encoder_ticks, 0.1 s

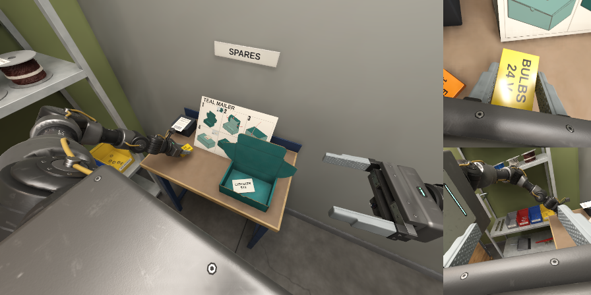R joints 45 40 -26 138 -49 22 -88, 337 -56 511, -21 97 -7, 97 21 -11, 110. L joints 39 72 -90 87 3 -5 -102, 499 518 64, 66 -18 -73, -27 -96 0, 51. Torso joints 931. Base. Camera 116 41 772, 54 34 -77, 53 -85 0
2556,2502,1754,3618,1485,2304,1044,110,2497,2862,1020,3040,2082,1990,886,51,931,0,0,2048

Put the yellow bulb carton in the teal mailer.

2556,2502,1754,3618,1485,2304,1043,110,2499,2906,1028,3168,2087,1935,872,48,931,0,0,2048
